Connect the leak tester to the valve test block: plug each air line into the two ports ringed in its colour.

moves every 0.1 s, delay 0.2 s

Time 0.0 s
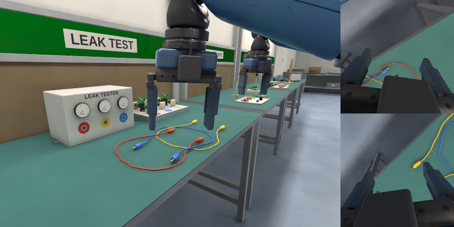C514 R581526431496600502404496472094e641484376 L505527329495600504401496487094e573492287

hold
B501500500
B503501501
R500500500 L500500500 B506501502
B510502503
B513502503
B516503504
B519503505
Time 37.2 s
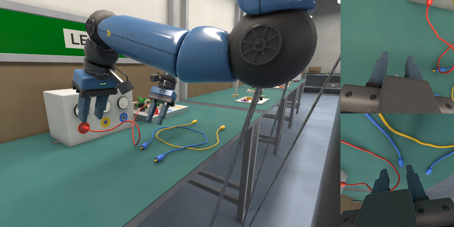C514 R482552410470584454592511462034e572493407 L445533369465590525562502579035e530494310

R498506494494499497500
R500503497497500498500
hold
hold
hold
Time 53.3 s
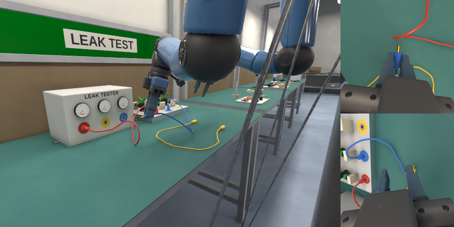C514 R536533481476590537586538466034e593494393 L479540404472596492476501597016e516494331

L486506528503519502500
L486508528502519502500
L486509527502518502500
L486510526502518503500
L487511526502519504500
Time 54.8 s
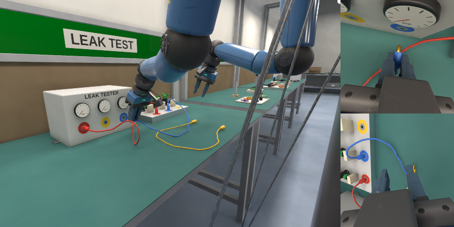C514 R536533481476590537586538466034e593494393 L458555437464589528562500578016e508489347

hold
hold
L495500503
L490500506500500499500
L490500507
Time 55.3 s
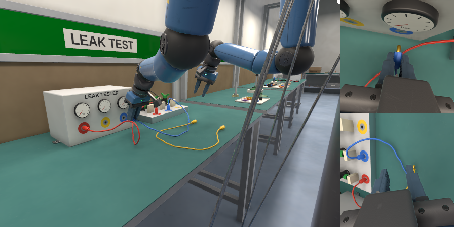C514 R536533481476590537586538466034e593494393 L457554438464589528562500578016e507488348

L492500507
L494499506
L495500504
L494499505501500501500
L492498507
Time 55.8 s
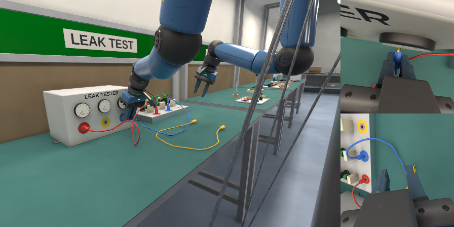C514 R536533481476590537586538466034e593494393 L452555442465589528562500578016e504486353

L488498510502500502500
L487497511503500502500
L487496512503499503500
L486495514504499504500
R498501502 L485495514
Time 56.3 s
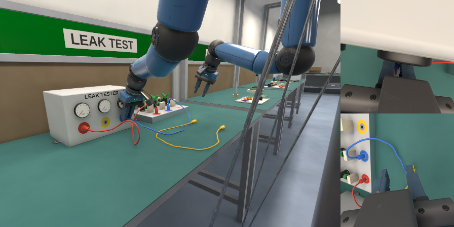C514 R537533480476589538586538466034e593494393 L450555444464589529562500578016e502484356

hold
hold
hold
L490497509502500502500
L495499504501500501500
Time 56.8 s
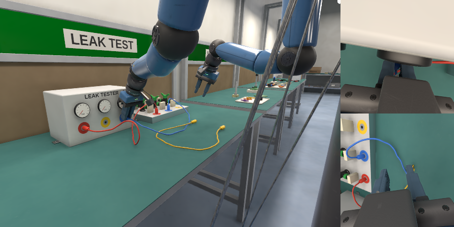C514 R537533480475589538586538466034e593494393 L450555444464589529562500578016e502484356

L499500501500500500500
L501501498499500499500
L502501498
hold
hold
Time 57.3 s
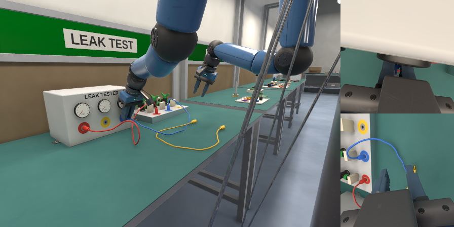C514 R535534481476590537586537466034e592494393 L450554443465589528562500578016e502485355

L500501499
L499500500500500500519
hold
hold
L500500500
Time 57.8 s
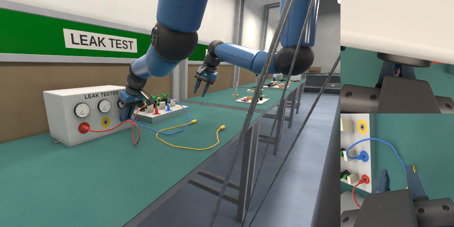C514 R536533481476590537586538466034e593495393 L450555443465589528562500578020e502485356

hold
hold
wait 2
R499499498501504498500 L505493496
R495501495502507495500 L510486490
R489507487502509492500 L513480481
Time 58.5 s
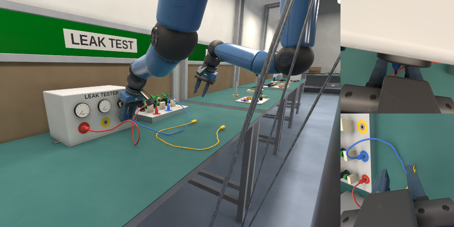C514 R536533481478590538586537464034e593494393 L451553443465589528562500578035e503485355

R483513480502511489500 L513477472499500500500
R480519477501512488500 L508478463
R480525477499511488500 L501482456
R484528481498511488500 L495487452499500500500
R489528486497510488500 L492489451
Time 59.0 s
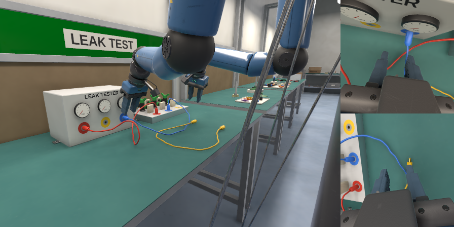C514 R527542470504590543583521448034e590495399 L456542426465589528562500578035e510492337

R494523491497508489500 L490490451
R499517495497507490500 L490491451
R502512499497505493500 L489492451499499501500
R503508500498503495500 L489493450
R502504500499502497500 L488493451499500500500
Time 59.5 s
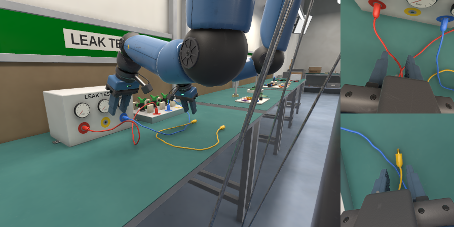C514 R524554466528589537576502435034e578494406 L452537399465590527562501578035e518495319

L488494453499500500500
L488495458
L490496464499499500500
L492497473498499500500
L495498482
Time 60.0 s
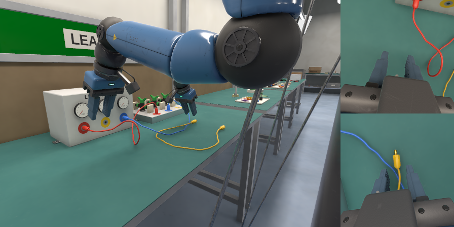C514 R525555466531588535575500434034e576494407 L446534375465590526562501578035e528494310

L497499491
L499500497
hold
hold
R508506509500501500490
R516512517500502501500
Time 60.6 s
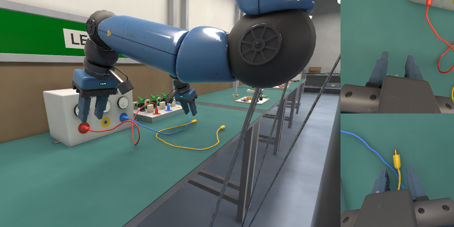C514 R525555466531588535575500434034e576494407 L445533370465590525562503579035e530494310

R519518520500503501500
R517522518500503500500
R510519510
R502514502
R498508498
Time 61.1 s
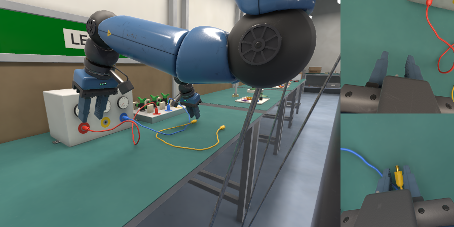C514 R533564475532588534572500431024e576494409 L445533370465590525562503579035e530494310

R496504496
R494502493
R492500492
R493500493
R495500495
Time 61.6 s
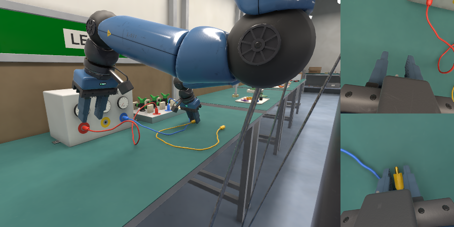C514 R531567473532588534572500431024e575494409 L445533369465590525562503579035e530494310

hold
hold
R500500500500500500476
hold
hold
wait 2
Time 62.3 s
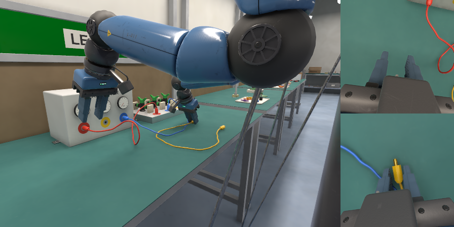C514 R529567471532588534572500431024e575494409 L445533370465590525562503579035e530494310

hold
hold
hold
R499490501499499501500
R496479502499497502500
R489472503498492504500
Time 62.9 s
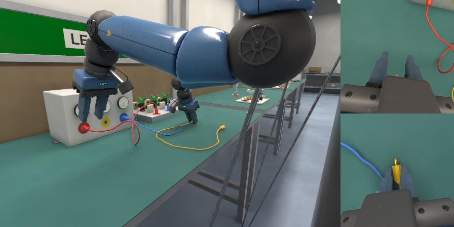C514 R528566471531589534573500432015e575494409 L445533370465590525562503579035e530494310

R482469504497486507500
R476470502497484508500
R473473497498484508500
R470476492498483507500
R467478489498483507500
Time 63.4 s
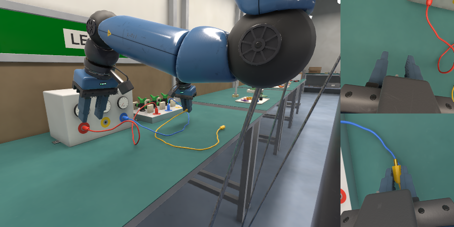C514 R518550472512593535587507451015e578494407 L445533370465590525562503579035e530494310

R464481485499483507500
R462485481499483507500
R461488478500482506500
R460490475501482505500
R458493472501482505500
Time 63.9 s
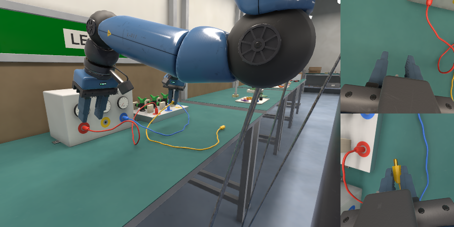C514 R498540462489594533597518482015e576494407 L445533370465590525562503579035e530494310

R457497470501482505500
R458501469501482505500
R458503468502482505500
R459506467502482504500
R461508466502482503500
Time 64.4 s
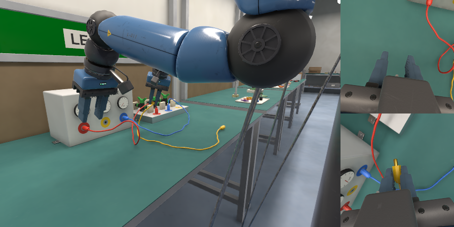C514 R475539445470591529595526516015e570493406 L445533370465590525562503579035e530494310

R463511467503482503500
R465514468503482503500
R468516471503482503500
R471516475504482502500
R476517479504482502500
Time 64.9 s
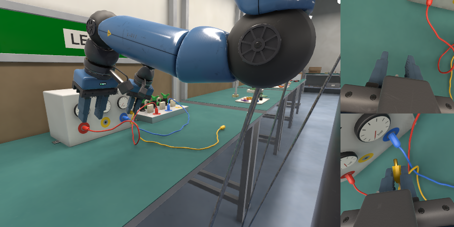C514 R456546426457588521583529549015e560491404 L445533370465590525562503579035e530494310

R480516484503482501500
R485513491503484501500
R490509497503487501500
R493505502502492500500
R494502505
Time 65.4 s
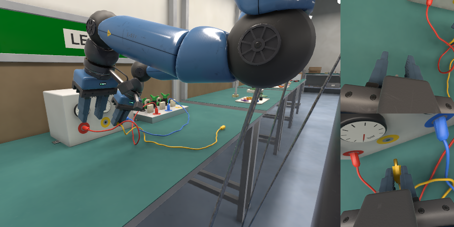C514 R445554419450585513563526573015e553488404 L445533370465590525562503579035e530494310

R496500504500499500500
hold
R500500500
hold
R499500501
R495500504
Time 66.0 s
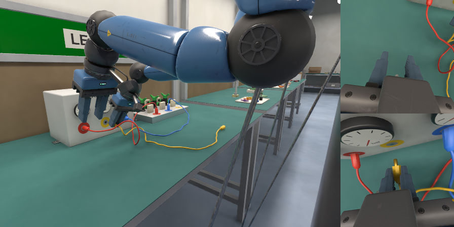C514 R444554420449586511560526576015e551487405 L445533370465590525562503579035e530494310

R491499507
R490499508
R491500507500500501500
R493499505
R495499505
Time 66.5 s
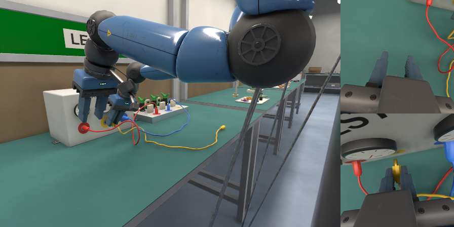C514 R439554423449585512560526576015e546485406 L445533370465590525562503579035e530494310

R494499506
R491498507500501502500
R489497509501501503500
R487496510502501503500
R485495512502501504500
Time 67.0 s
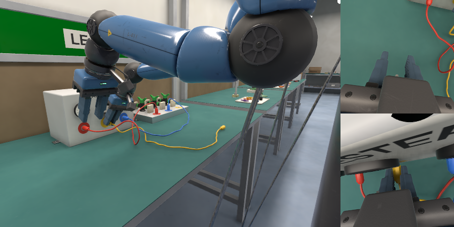C514 R436554425448585511560527575015e543483408 L445533369465590525562503579035e530494310

R485494512502501504500
R484494513
hold
R484494512503502505500
hold
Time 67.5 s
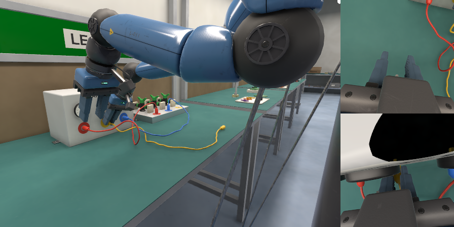C514 R436554426449585511560527575015e540481408 L446533369464590525562503579035e530494309

hold
R489496508502501503500
R495498504501500501500
R499500501501500500500
R502501499500500499500
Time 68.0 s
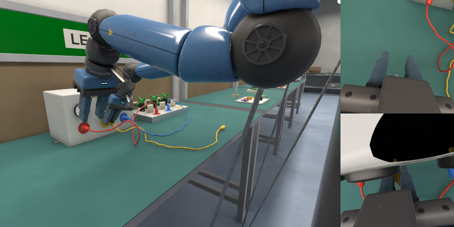C514 R436554426449585511560526575015e541482408 L445533369465590525562503579035e530494310

R502501498
hold
hold
hold
R501500500500500500500
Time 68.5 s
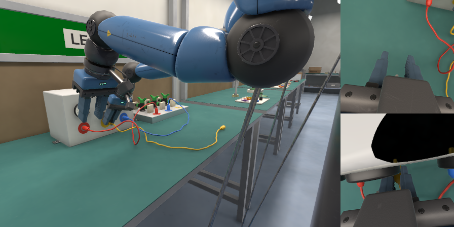C514 R436554426449585511561526575015e542482408 L445533370465590525562503579035e530494310

R500500500500500500519
R500500500
R500500500
hold
hold
hold
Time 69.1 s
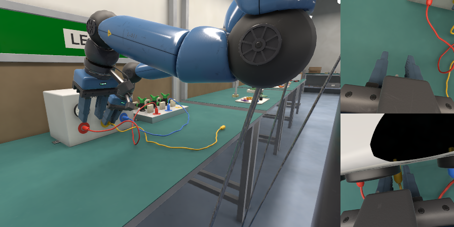C514 R436554426449585512561526575034e542482408 L445533370465590525562503579035e530494310

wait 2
R506493497
R512487494501499500500
R516485493503497499500
R518484494507494498500
R519487496510491497500
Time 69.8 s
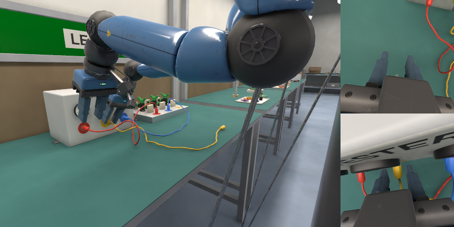C514 R439551425449585512560525576034e548486406 L445533370465590525562503579035e530494310

R521490498512490495500
R525492500512489494500
R529494501512488493500
R533495501512489492500
R536495501511489492500
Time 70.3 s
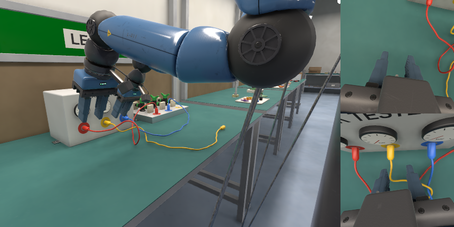C514 R452545424453586520545504589034e560491403 L445533370465590525562503579035e530494310

R539496502511489491500
R541497503510489490500
R543498504509489490500
R545499505509489489500
R546501504509489488500
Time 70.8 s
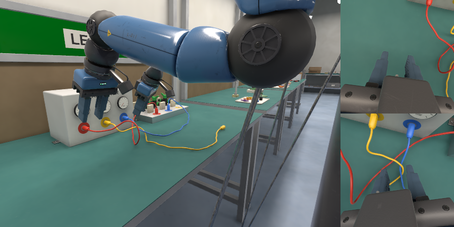C514 R473542425462588529524479595034e577494402 L445533370465590525562503579035e530494310

R546502504508489488500
R546502505507490487500
R546503506507490486500
R545504505506490486500
R545504506505490486500
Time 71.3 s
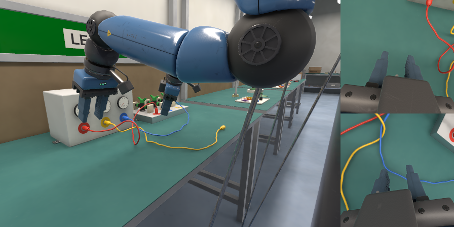C514 R498543429475590537497461592034e594495400 L445533370465590525562503579035e530494310

R543505506504490486500
R542506505504491485500
R539506506504491485500
R538506506503491485500
R536507506502491484500
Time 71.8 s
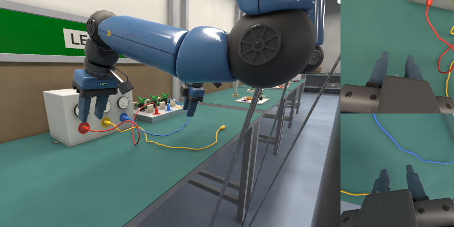C514 R522546432492590542468458585034e608493398 L445533370465590525562503579035e530494310

R533507505501491484500
R531507505501492484500
R529508506501492484500
R526508505500492484500
R522507505499493484500
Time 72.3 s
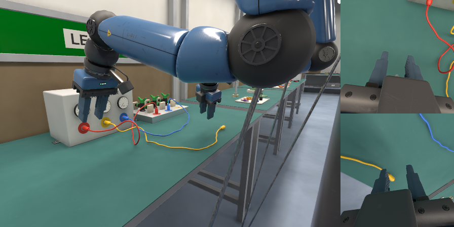C514 R541550436511588545443468576034e613491396 L445533370465590525562503579035e530494310

R519507505499493484500
R516508505498493484500
R512507504498494485500
R509505504498496487500
R506504503499497491500
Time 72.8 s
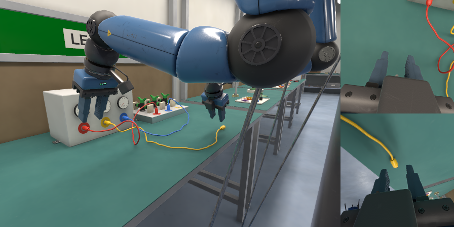C514 R552554439531583547426490567034e611492396 L445533370465590525562503579035e530494310

R504503501499498494500
R502501500499499497500
hold
hold
R503509505501499500500
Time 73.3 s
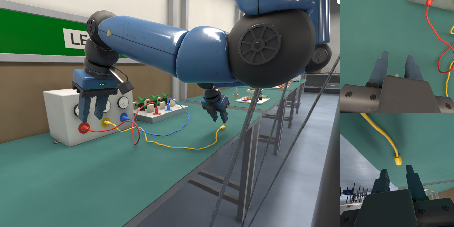C514 R554556440539579547423501563034e608493396 L445533370465590525562503579035e530494310

R506518511
R508520512
R508518511500499501500
R507514509
R505509506
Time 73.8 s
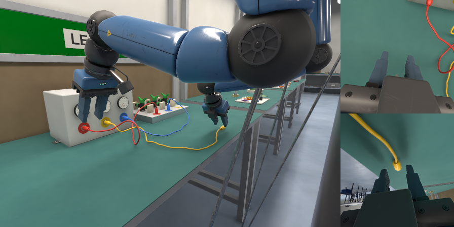C514 R557563445539579548422500563034e607493395 L445533370465590525562503579035e530494310

R502504502
R501501500
hold
R500500500500500500466
hold
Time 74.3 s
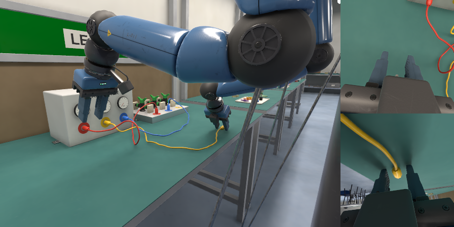C514 R559567447538579548422500562034e607493394 L445533370465590525562503579035e530494310

hold
R500499500
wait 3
R500500500
hold
hold
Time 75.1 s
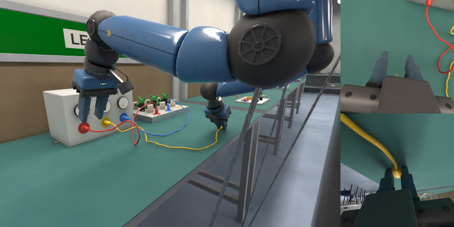C514 R559566447538579548422500562015e607493394 L445533370465590525562503579035e530494310

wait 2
R500491500501501501500
R499482501501502503500
R498478503503504508500
R496477506505507513500
R494477510505509515500
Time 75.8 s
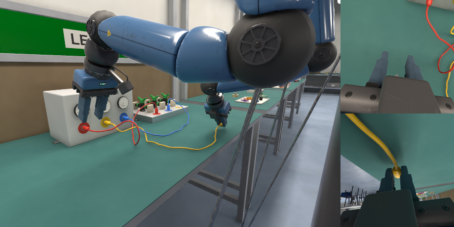C514 R558560447535580549424494565015e610492393 L445533370465590525562503579035e530494310

R492478513504509516500
R490480517504509516500
R489481520504509516500
R487482523503509516500
R485483526503509516500
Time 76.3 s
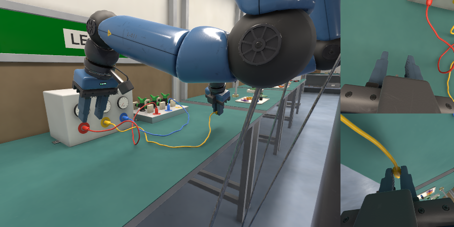C514 R553548455518585550442468575015e612491387 L445533370465590525562503579035e530494310

R484484529503509516500
R484485530502509516500
R483486532501509516500
R482488533501509516500
R482490534501509516500
